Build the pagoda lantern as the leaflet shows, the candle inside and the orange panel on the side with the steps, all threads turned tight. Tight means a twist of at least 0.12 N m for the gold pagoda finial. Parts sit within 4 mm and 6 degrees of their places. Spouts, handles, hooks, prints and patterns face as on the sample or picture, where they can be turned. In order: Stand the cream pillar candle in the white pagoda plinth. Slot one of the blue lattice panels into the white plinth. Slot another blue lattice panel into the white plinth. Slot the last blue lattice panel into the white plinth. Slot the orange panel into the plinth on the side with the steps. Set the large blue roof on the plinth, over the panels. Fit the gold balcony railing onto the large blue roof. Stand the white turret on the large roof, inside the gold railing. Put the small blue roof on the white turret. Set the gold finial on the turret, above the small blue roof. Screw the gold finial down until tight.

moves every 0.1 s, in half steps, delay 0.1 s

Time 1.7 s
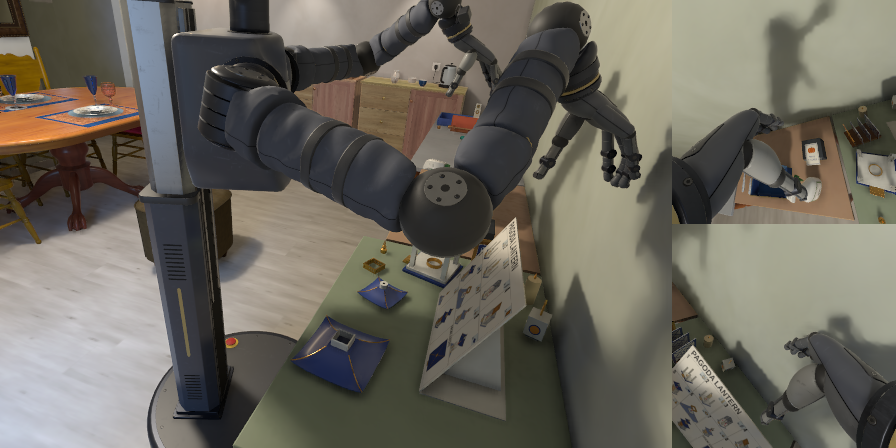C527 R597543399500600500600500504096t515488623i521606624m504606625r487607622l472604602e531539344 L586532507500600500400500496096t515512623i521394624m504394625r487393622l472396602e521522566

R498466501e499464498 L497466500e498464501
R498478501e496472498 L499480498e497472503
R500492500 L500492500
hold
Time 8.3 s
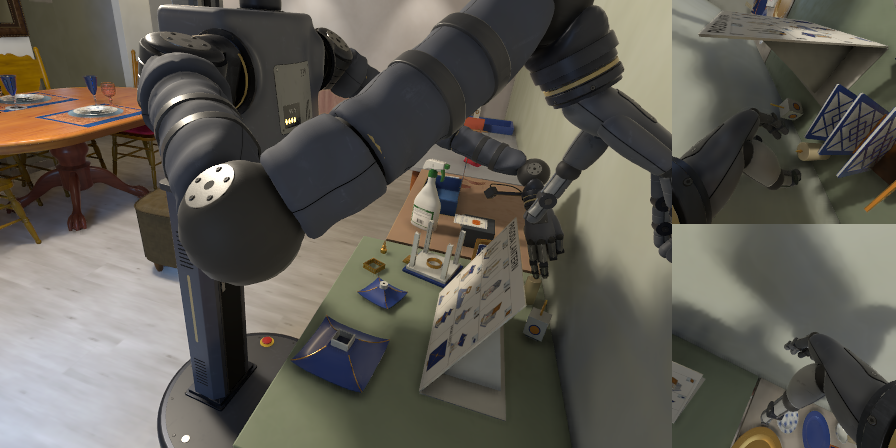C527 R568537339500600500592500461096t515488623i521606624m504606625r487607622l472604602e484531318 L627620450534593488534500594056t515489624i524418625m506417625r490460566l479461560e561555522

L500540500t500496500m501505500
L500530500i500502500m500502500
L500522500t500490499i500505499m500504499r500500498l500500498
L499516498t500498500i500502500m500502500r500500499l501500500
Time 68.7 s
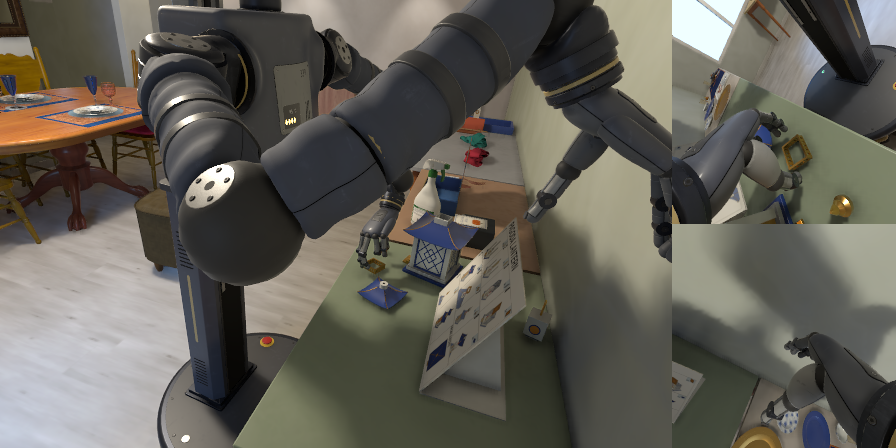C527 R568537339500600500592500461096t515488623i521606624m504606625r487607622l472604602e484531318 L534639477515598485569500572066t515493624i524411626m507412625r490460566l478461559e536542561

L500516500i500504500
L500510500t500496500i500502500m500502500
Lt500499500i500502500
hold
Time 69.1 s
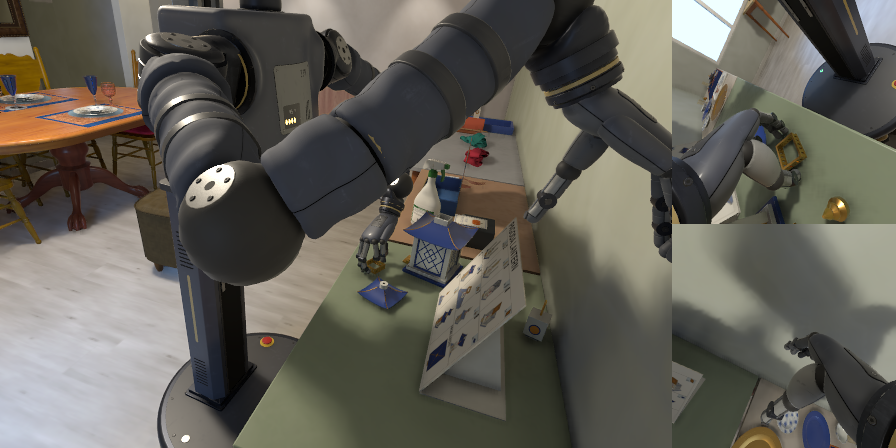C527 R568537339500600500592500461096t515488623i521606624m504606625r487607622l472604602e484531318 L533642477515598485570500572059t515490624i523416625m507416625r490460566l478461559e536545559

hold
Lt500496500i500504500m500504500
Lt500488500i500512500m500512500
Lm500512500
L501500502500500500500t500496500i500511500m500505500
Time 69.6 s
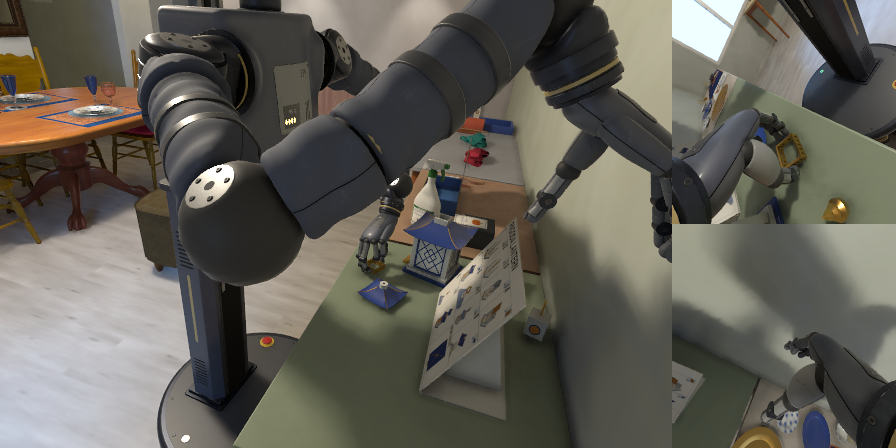C527 R568537339500600500592500461096t515488623i521606624m504606625r487607622l472604602e484531318 L533642477515598485570500572045t515482624i523421626m507424625r490460566l478461559e536545559

Lt500503500m500500499
L501502502t500497500i500501500m500503499
Lt501488498i500503499m500506498r500500498l501500498
Lt502481496i500506498m499509498r500500497
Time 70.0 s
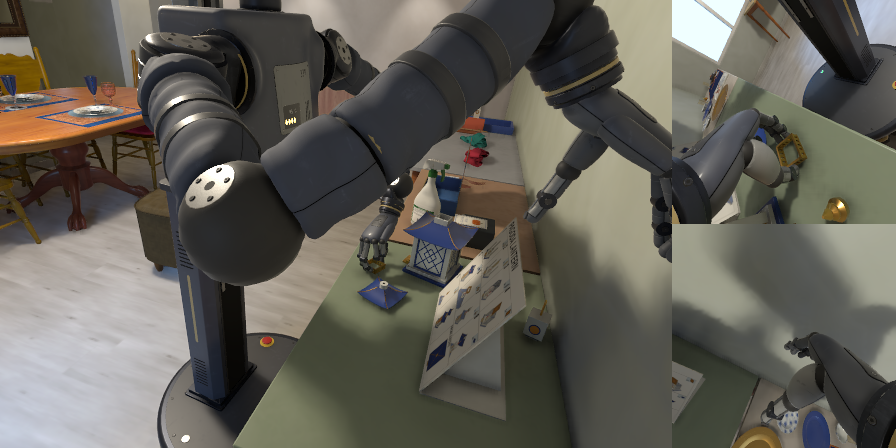C527 R568537339500600500592500461096t515488623i521606624m504606625r487607622l472604602e484531318 L533642477515598485570501572041t515483625i523426626m507426625r490460566l478461559e536545560

Lt501482496i499507498l501499497
Li499509499m499510498r500500497
Lr500500497l501500498
Ll500500498
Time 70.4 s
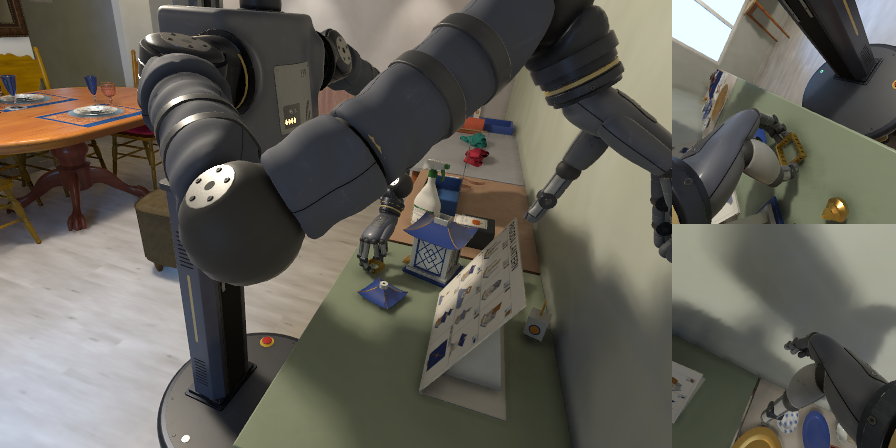C527 R568537339500600500592500461096t515488623i521606624m504606625r487607622l472604602e484531318 L533642477515598485570500572039t515480624i523426625m506427625r490460562l479460556e536545560

Lm500510497r500500497l500500498
L500498500
L500486500r500499497l500499498
L500470500
L501448502
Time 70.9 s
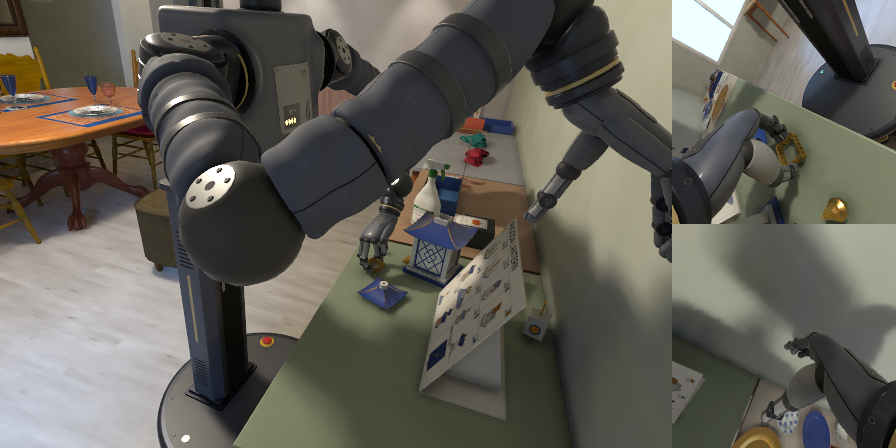C527 R568537339500600500592500461096t515488623i521606624m504606625r487607622l472604602e484531318 L533641477515598485570500572039t515481624i523427626m506427625r490460559l479460554e536544560

L501426504500498500500t500482496r500499498l500499498
L505408506
L511398507500498500500
L519398507500496500500r499498499
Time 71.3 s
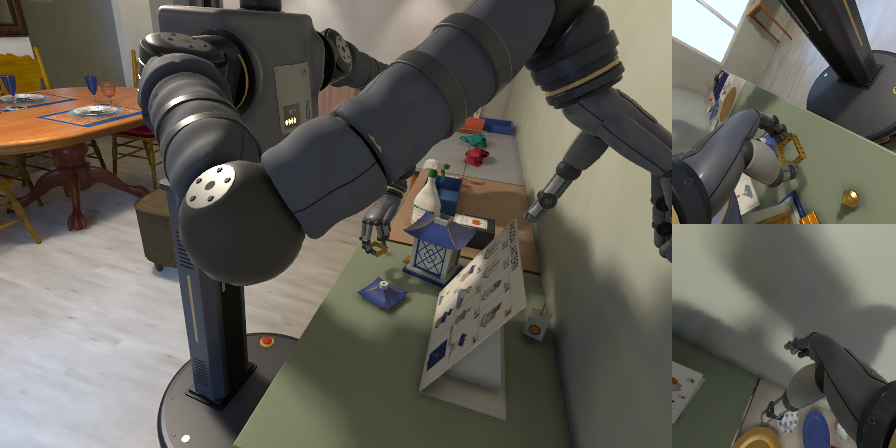C527 R568537339500600500592500461096t515488623i521606624m504606625r487607622l472604602e484531318 L534626478515598485569500572039t515481624i523427626m506427625r490458556l478459551e534534564

L531400505
L550408500500496500500
L569420494498494501500
L583434492500492503500
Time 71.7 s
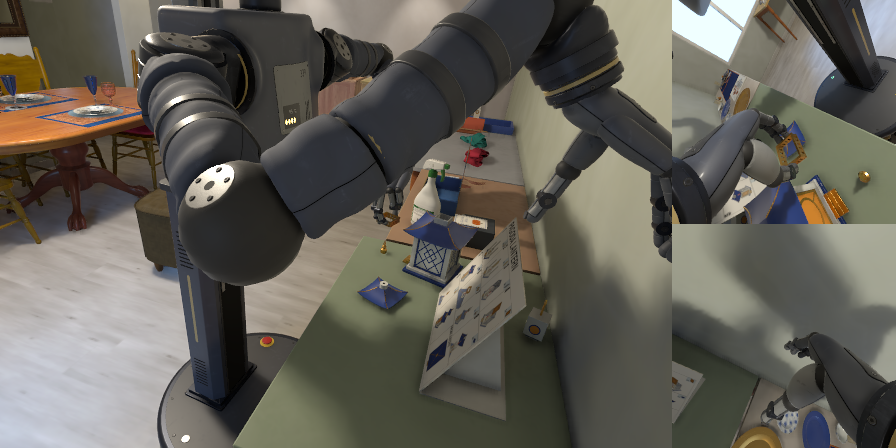C527 R568537339500600500592500461096t515488623i521606624m504606625r487607622l472604602e484531318 L539607479516598486568500574039t515481624i523427626m506427625r490457556l478458551e529522568

L593446495501490502500
L598456495500490500500
L598470498499490498500
L582498498500490500500
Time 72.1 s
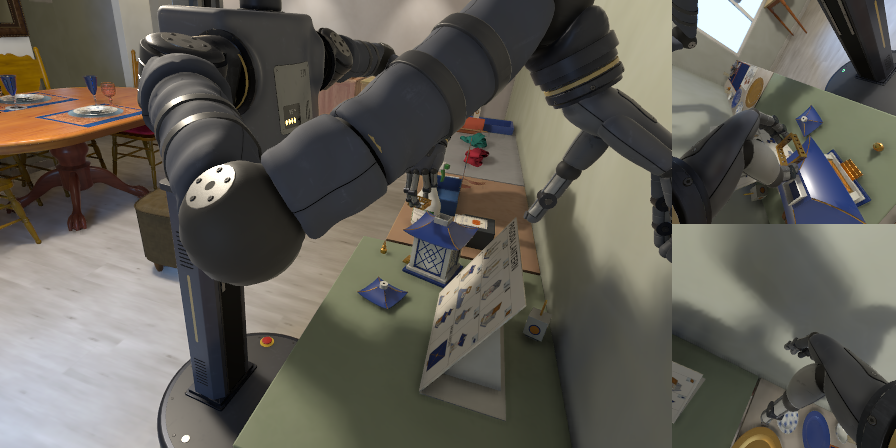C527 R568537339500600500592500461096t515488623i521606624m504606625r487607622l472604602e484531318 L560592478516598487562501578039t515481624i523427626m506427625r490457556l478458551e532523567

L562526499500492500500
L536536499
L514532501
L501518502
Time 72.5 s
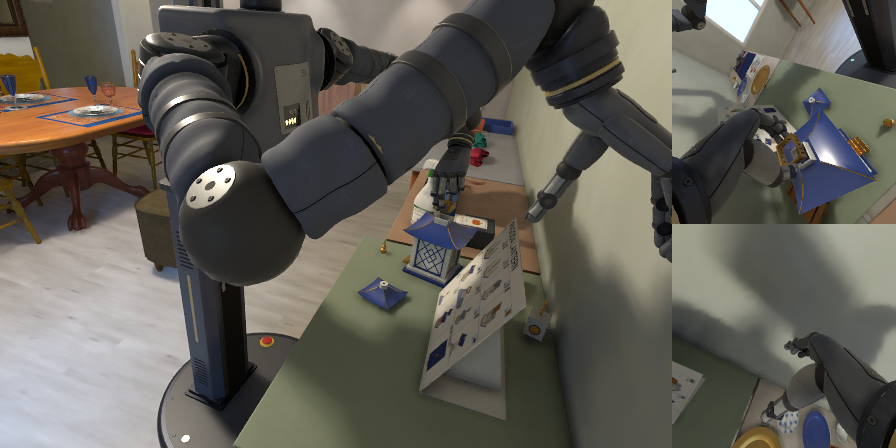C527 R568537339500600500592500461096t515488623i521606624m504606625r487607622l472604602e484531318 L573595478516598487558501581039t515481624i523427626m506427625r490457556l478458551e537529563

hold
hold
hold
L500504497
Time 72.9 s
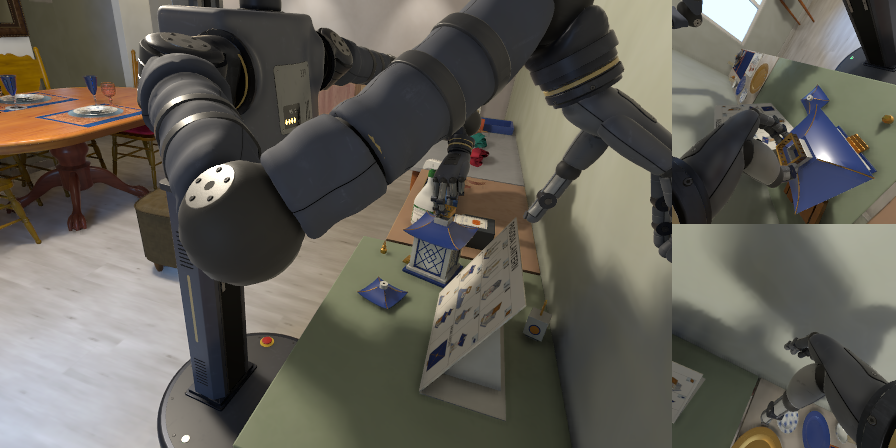C527 R568537339500600500592500461096t515488623i521606624m504606625r487607622l472604602e484531318 L574598478517598487558501581039t515481624i523427626m506427625r490457556l478458551e537529563

L500510497
L502514499498502501500
L500514500
L499512498
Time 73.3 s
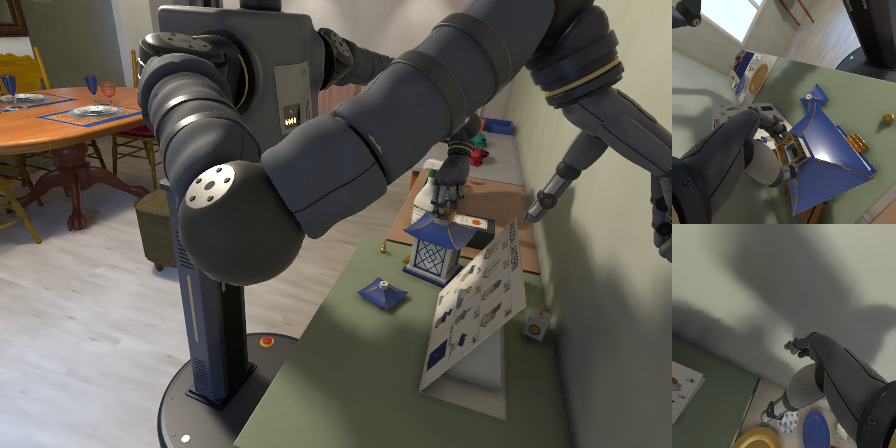C527 R568537339500600500592500461096t515488623i521606624m504606625r487607622l472604602e484531318 L574600478516598486559502581039t515481624i523427626m506427625r490457556l478458551e538530562

L500512500
hold
hold
hold
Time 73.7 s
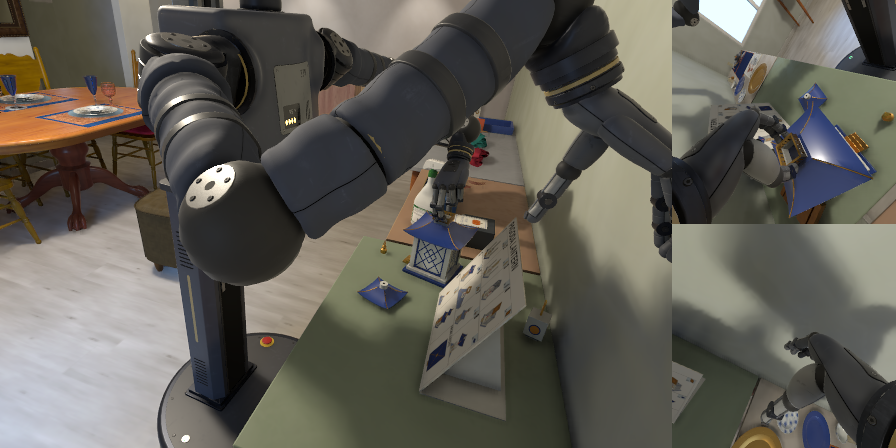C527 R568537339500600500592500461096t515488623i521606624m504606625r487607622l472604602e484531318 L574602478516598486559502581039t515481624i523427626m506427625r490457556l478458551e538532562

L498506501
L498512501
L500514500e506500495
L500510500t501483497
L500504500
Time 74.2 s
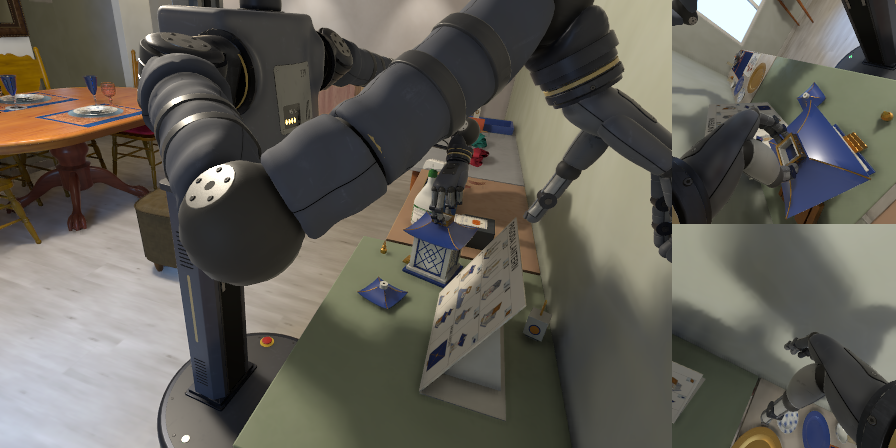C527 R568537339500600500592500461096t515488623i521606624m504606625r487607622l472604602e484531318 L574604478516598486559502581039t515481624i523427626m506427625r490457556l478458551e539532562

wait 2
Lt500491499i500504500m500505499
L500500500t501500500i500499500m500501500
L500496500t500501500i500498500m500498500
L500492500t500502500i500497500m500497500
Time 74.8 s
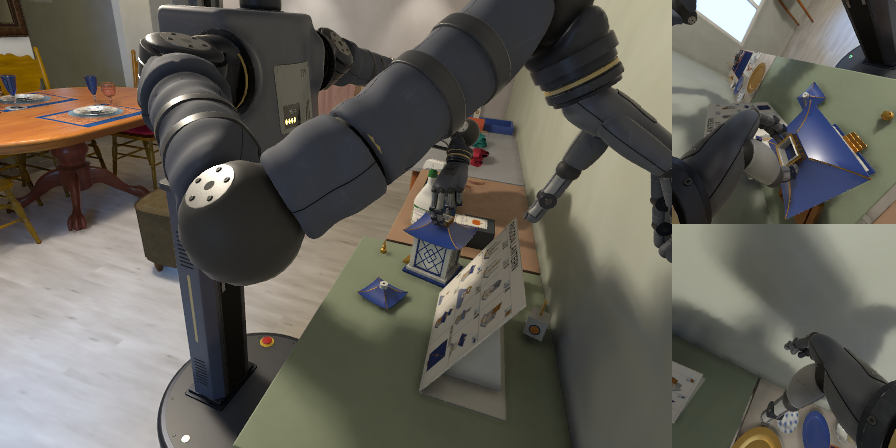C527 R568537339500600500592500461096t515488623i521606624m504606625r487607622l472604602e484531318 L574604478516598486559502581041t515482624i523426626m506427626r490457556l478458551e539532561

L500480500t500503500i500496500m500496500
L500466497t500507500i500492500m500492500r500501502l500501501
L508448488t500514500i500486500m500486500r501504503l501503503
L518434474500500497500t500511500r500501505l501502505
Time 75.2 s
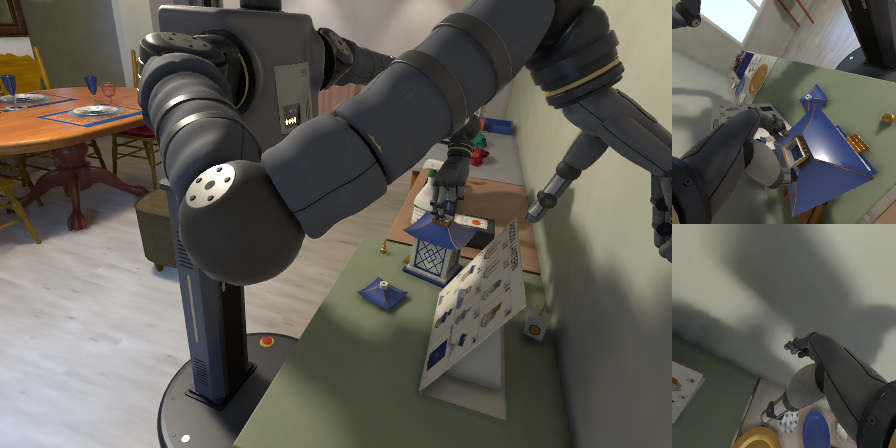C527 R568537339500600500592500461096t515488623i521606624m504606625r487607622l472604602e484531318 L574599478516598486559502581053t515487624i523419626m506420626r490458557l478459551e538530562

L535430452499500496500r500501504
L549432432496502495500r500499505
L558438417496502495500r500501505l500500502
L561442414496500495500e567518427
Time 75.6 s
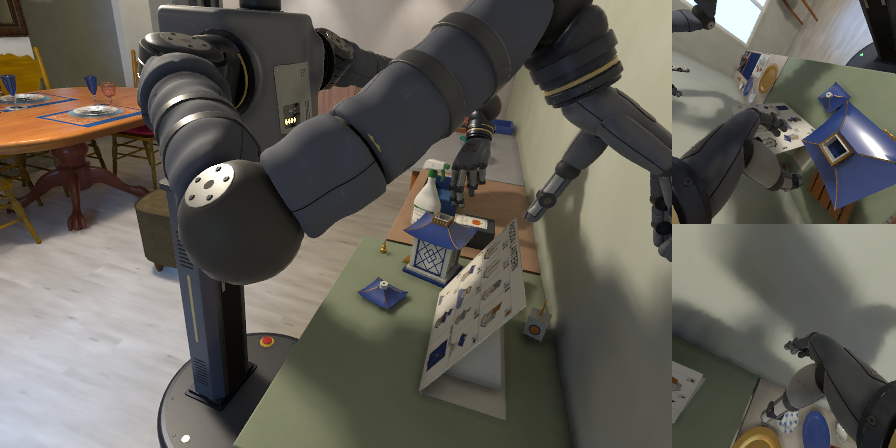C527 R568537339500600500592500461096t515488623i521606624m504606625r487607622l472604602e484531318 L583584466519597484559501580071t515497624i523410626m506410625r490459562l478461556e545532557

L561444414498500494500r500500502l500500502
L562450413498500494500r500500501
L564466409495500494500l501500502
L566488407495500494500
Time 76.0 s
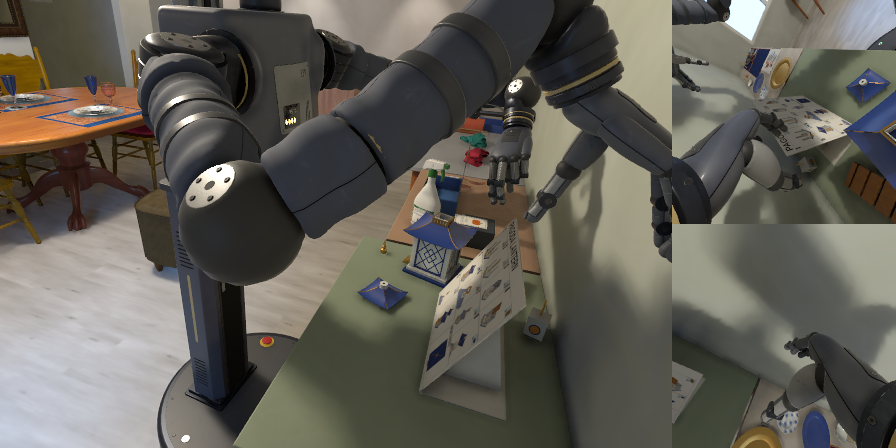C527 R568537339500600500592500461096t515488623i521606624m504606625r487607622l472604602e484531318 L597573448522596483560501580072t515497624i523410626m506410625r490460566l478461558e559536541

L562522413496502493500
L559554421496502493500
L549584437e516530426
L538602452499500496500e506532439
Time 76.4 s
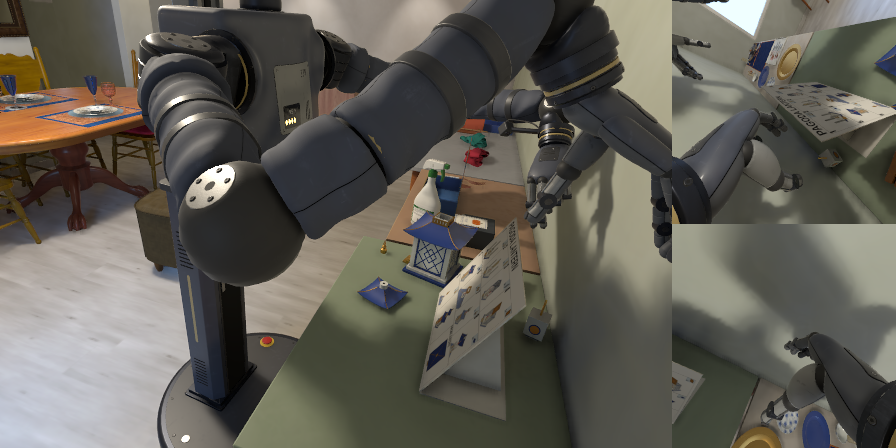C527 R568537339500600500592500461096t515488623i521606624m504606625r487607622l472604602e484531318 L610580430526595480560501580072t515497624i523410626m506410625r490460566l479461559e568540521

L529610460498500494500
L523610465
L515600474497500497500
L509584482
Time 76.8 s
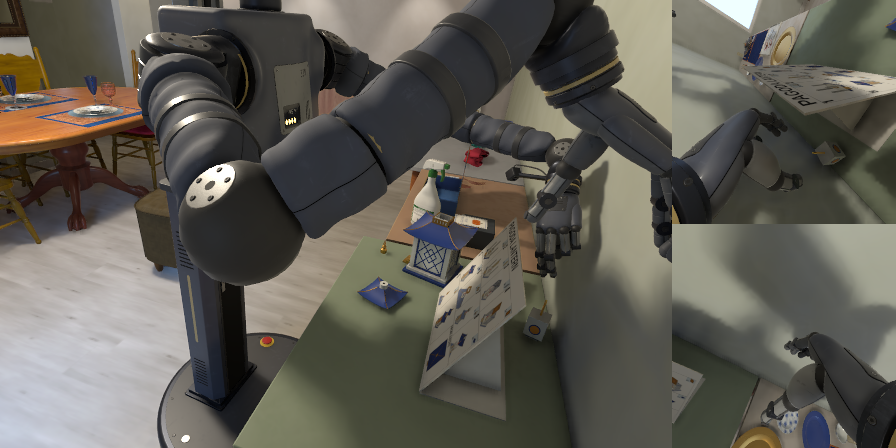C527 R568537339500600500592500461096t515488623i521606624m504606625r487607622l472604602e484531318 L617602421527594479561500579072t515497624i523410626m506410625r490460566l479461559e568548507

L507562489
L505540493
L503518497
hold
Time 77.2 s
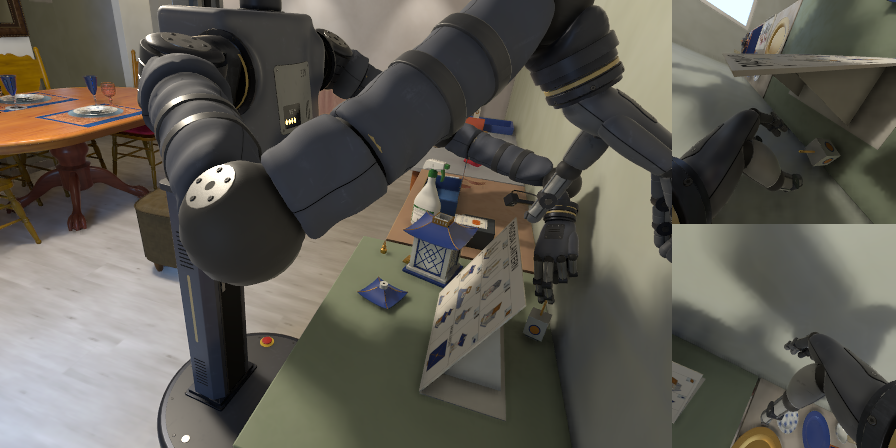C527 R568537339500600500592500461096t515488623i521606624m504606625r487607622l472604602e484531318 L618614419528594478561500579072t515497624i523410626m506410625r490460566l479461559e567554500

hold
L498500501
L498502501t500496500i500502500m500504500
L500512500499498498500t500495500i500509500m500505500
L500526500m500505500
L500542500t500496500i500503500m500505500
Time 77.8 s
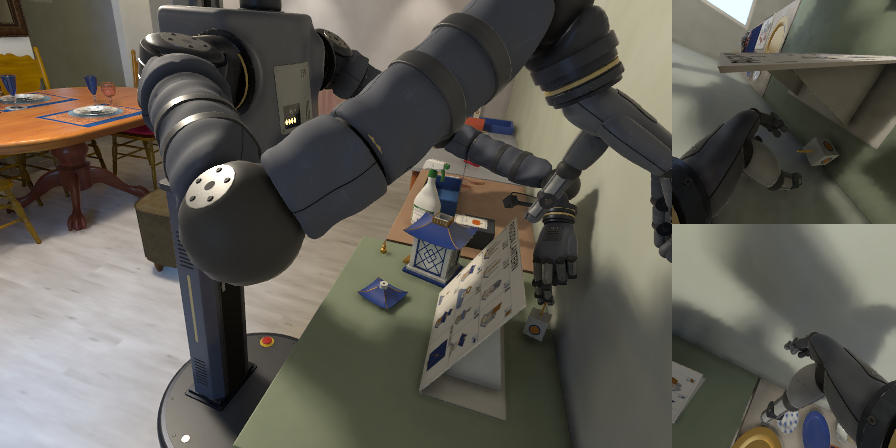C527 R568537339500600500592500461096t515488623i521606624m504606625r487607622l472604602e484531318 L618615419529593478560500580066t515494624i523413626m506413626r490460566l479461559e566555500

L500552500t500496500i500502500m500504500
L498554501t501500500i500500499m500501500
L499546498t501493500i500505499m500503499r500500499
L500536500t500498500i500501500m500501500r500500501
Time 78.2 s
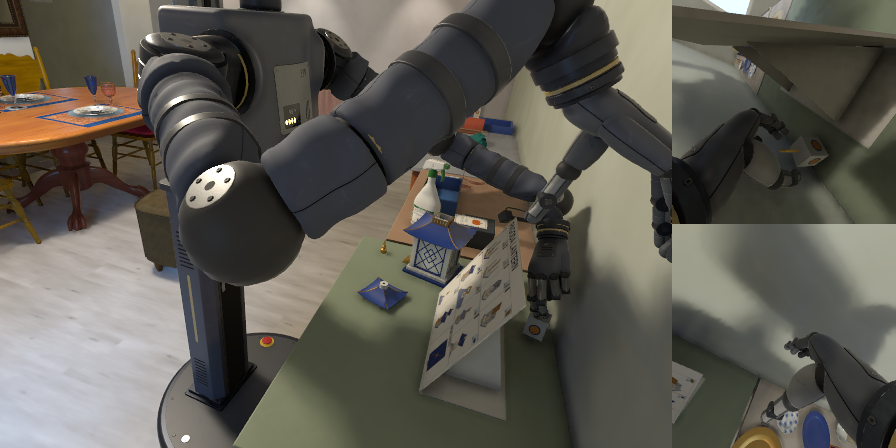C527 R568537339500600500592500461096t515488623i521606624m504606625r487607622l472604602e484531318 L618625419529593478560500580057t515490624i523418626m506418626r490460566l479461559e564559496

L500528500t500491499i500504500m500505499r500500499
L501522502t499501500i500498500m500499500r500500501
L500516500m500499500
L500508500
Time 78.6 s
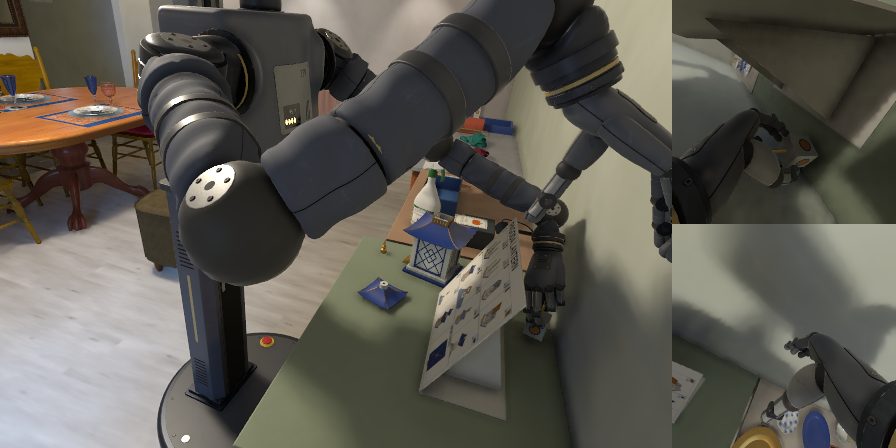C527 R568537339500600500592500461096t515488623i521606624m504606625r487607622l472604602e484531318 L618632419529593478560500580048t515484624i523421625m506421625r490460566l479461559e563561492

hold
hold
Lt500496500i500504500m500504500
Lt500488500i500512500m500512500
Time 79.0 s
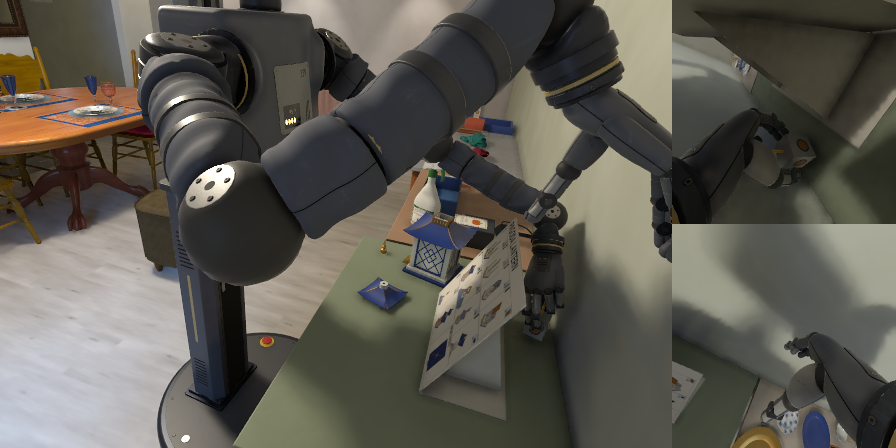C527 R568537339500600500592500461096t515488623i521606624m504606625r487607622l472604602e484531318 L618633419529593478560500580054t515488624i523419625m506419625r490460566l479461559e563561492

Lt500488500m500512500
Lt500496500i500501500m500501500r500500499
Lt501489497i500503499m500503498r500500497l500500498
Lt502479495i499508498m500508497
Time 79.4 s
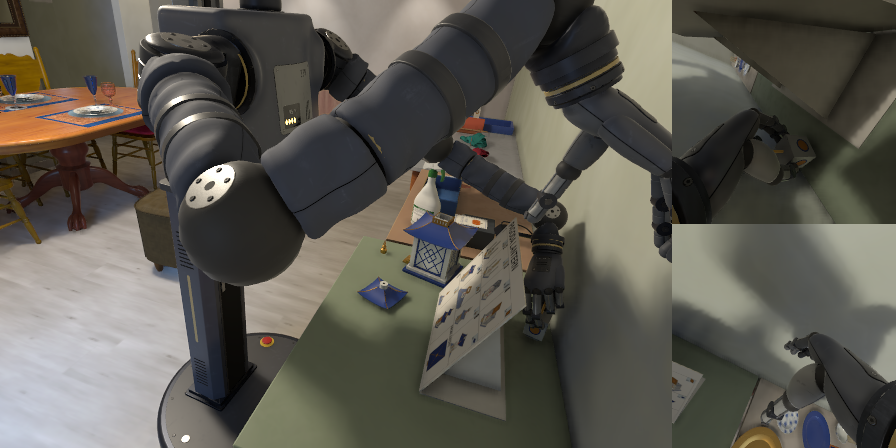C527 R568537339500600500592500461096t515488623i521606624m504606625r487607622l472604602e484531318 L618633419529593478560500580038t515480625i523427625m506427626r490460566l479461559e563561492

Lt502476493i499512497m500512496r500500497l501500497
Lt501478494r500500497
Lt501477493i499514497m499514496r500500497l501499498
Lr500500497l500500498
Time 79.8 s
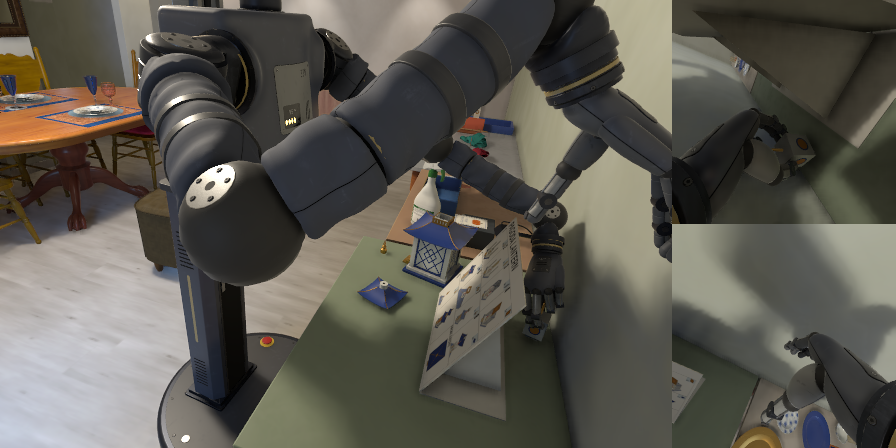C527 R568537339500600500592500461096t515488623i521606624m504606625r487607622l472604602e484531318 L618633419529593478560500580035t515477624i524427625m507427625r490460563l479461556e563561492

Lr500500497l500500498
L500496500
L498484501t502475493i499512497m500512496r500499497l500499498e507488515
L497466503
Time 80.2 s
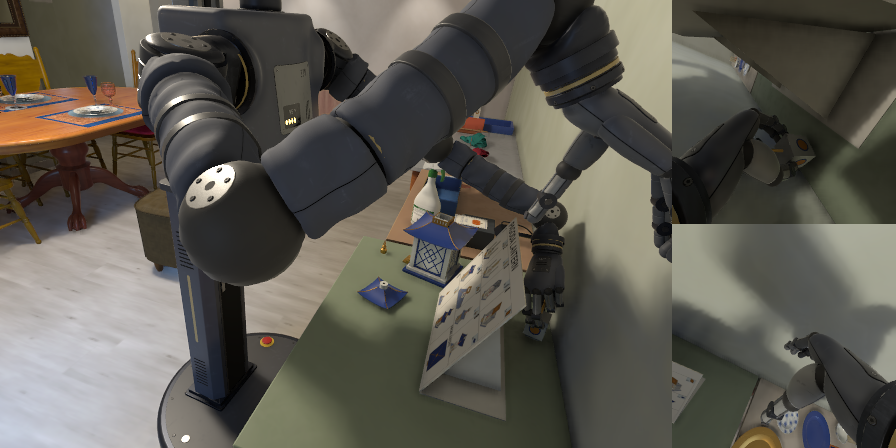C527 R568537339500600500592500461096t515488623i521606624m504606625r487607622l472604602e484531318 L618633419529593478560500580034t515478624i524428625m506428625r490460560l479461554e563561492

L494440505
L491418508t502474492r500499499l500499499
L493400514t502472492i498513497m500513496l500499499
L494392518r499499499l500499499
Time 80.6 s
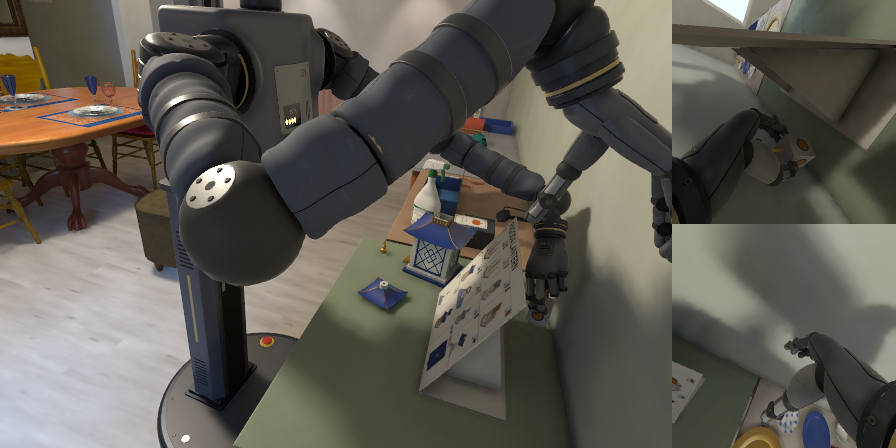C527 R568537339500600500592500461096t515488623i521606624m504606625r487607622l472604602e484531318 L617621420529593478560500580034t515478624i524428625m506428625r490459558l479459552e565557500

L491386521r499499499l500499499e516452552
L488388523e513450549
L482388526e509452548
L480390525
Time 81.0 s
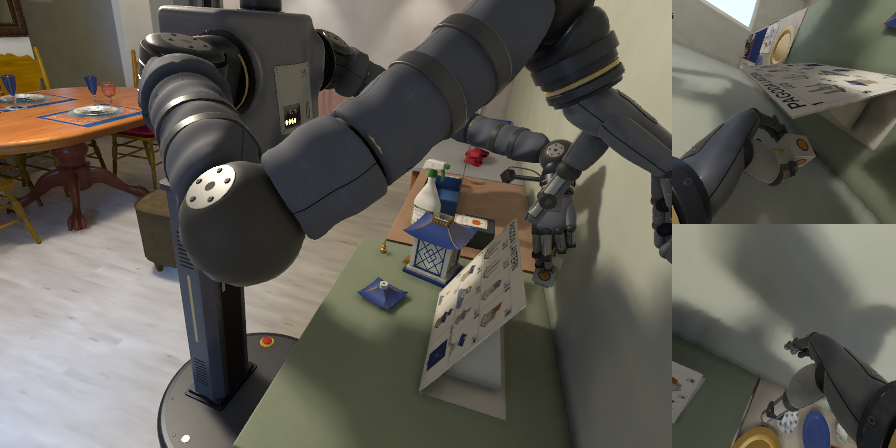C527 R568537339500600500592500461096t515488623i521606624m504606625r487607622l472604602e484531318 L615598424529593478560500580034t515477624i523428625m507428625r490458557l478458551e568547512

L476390528
L473394531
L465404543500498500500
L457420558
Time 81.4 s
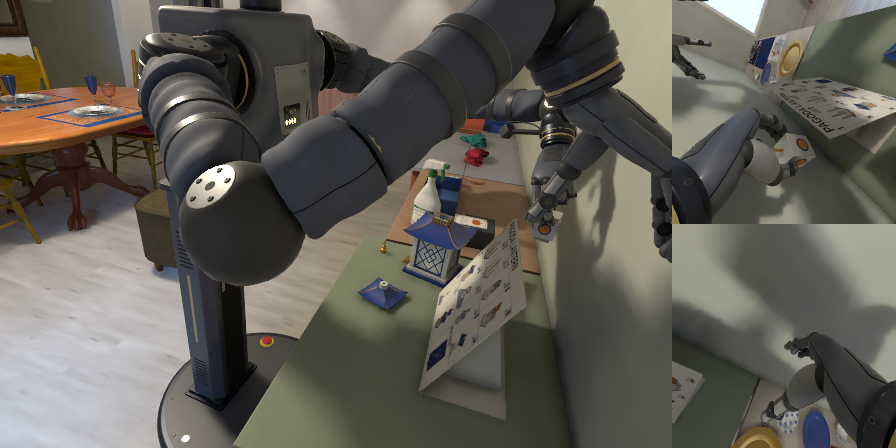C527 R568537339500600500592500461096t515488623i521606624m504606625r487607622l472604602e484531318 L610574430529593478560500580034t515477624i523428625m507428625r490458556l478458551e568539521

L447450577e468472585
L439478589500498503500e452478598
L434504593e439484602
L435524590
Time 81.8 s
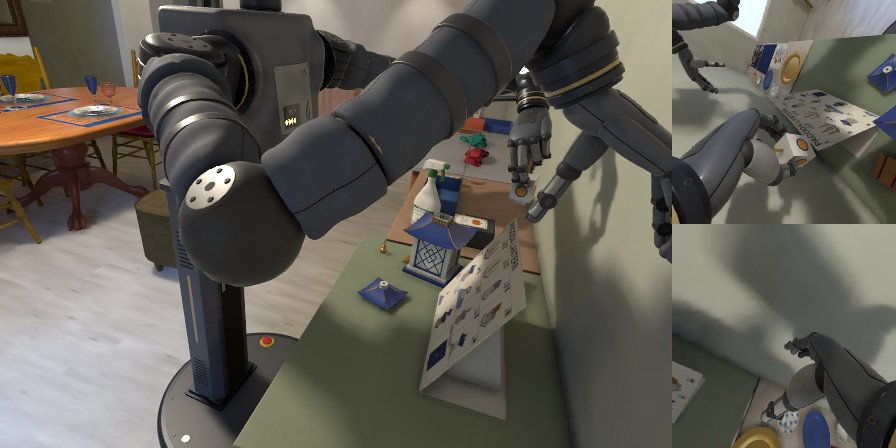C527 R568537339500600500592500461096t515488623i521606624m504606625r487607622l472604602e484531318 L599562445530593479559500581034t515477624i523428625m507428625r490458556l478458551e561533538

L438542587
L442552583500498500500
L442558581
L444560576
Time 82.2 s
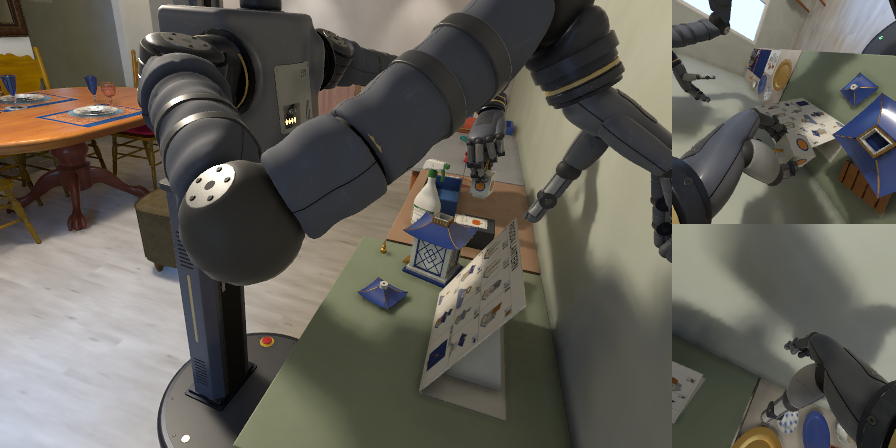C527 R568537339500600500592500461096t515488623i521606624m504606625r487607622l472604602e484531318 L585570464530593479558500582034t515477624i523428625m507428625r490458556l478458551e545529557

L455564562501498502500
L469564544
L482554526
L492538512
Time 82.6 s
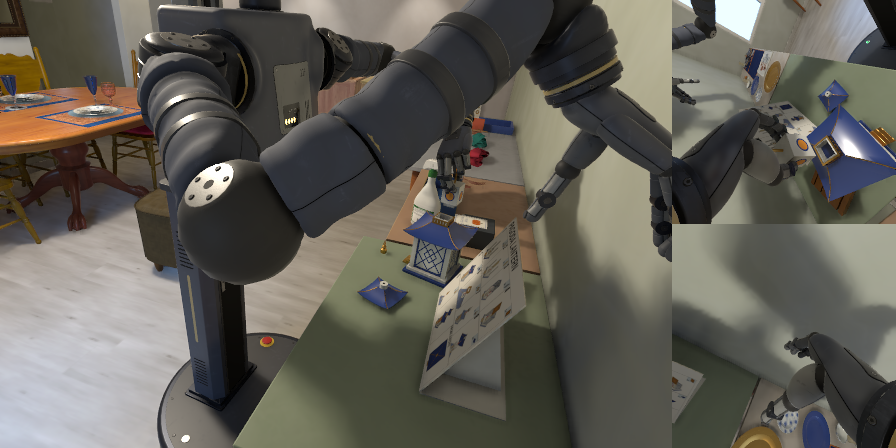C527 R568537339500600500592500461096t515488623i521606624m504606625r487607622l472604602e484531318 L575583477530593479557500582034t515477624i523428625m507428625r490458556l478458551e532521567

L498520504
hold
hold
hold
